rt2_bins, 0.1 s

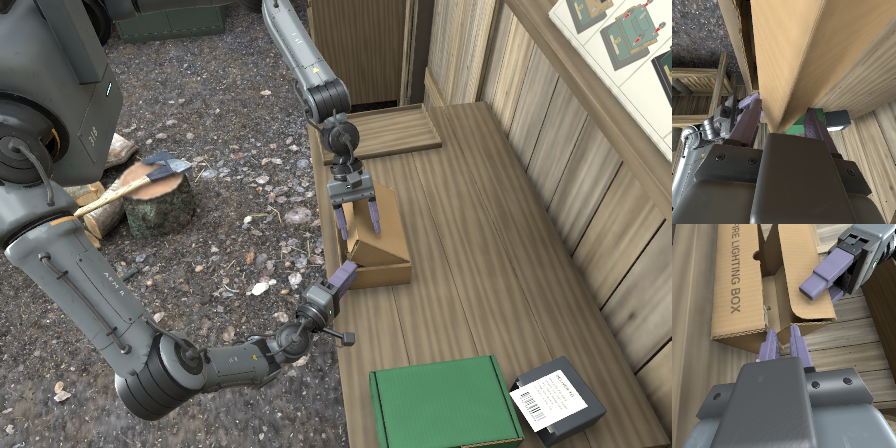R 501 -133 95, 66 75 0, 0 0 100, 19. L 537 -64 150, 13 -54 -83, 98 -3 18, 62. Base. Camera 444 -751 989, 4 65 -76, 99 -11 -5

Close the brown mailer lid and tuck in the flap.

0 128 128 128 128 128 128 194 125 128 123 128 118 128 90 128 128 128
